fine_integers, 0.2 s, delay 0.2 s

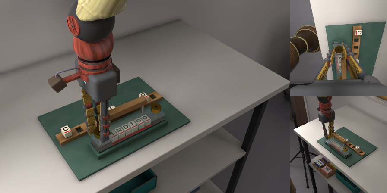R 548 154 76, 0 0 -100, 100 6 0, 26. Camera 69 340 597, 65 -42 -64, -52 -86 3
54839,15356,7628,-21468,-22909,-74,2570

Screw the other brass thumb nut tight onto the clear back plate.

55021,15399,7669,-15734,-27204,-117,4070
